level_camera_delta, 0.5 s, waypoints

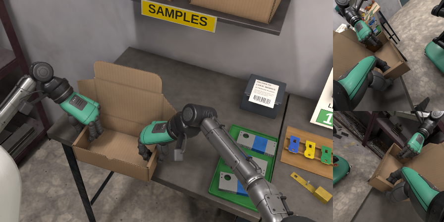R -15 666 471, 0 100 1, -94 0 33, 7, tips 14 31 124, 23 53 123, 6 53 123, -10 44 55, -22 42 50. L -205 664 543, 0 100 2, -95 -1 32, 5, tips 14 -36 124, 23 -56 124, 6 -56 124, -10 -44 55, -22 -42 51. Base. Camera 1549, 2 71 70, 100 -3 0

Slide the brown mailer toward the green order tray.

R526504522498514502493t502515496i500500501m500499500r500499501l501500501 L533501546500512500495t501486495i499502498m500503499r500501501l501500500
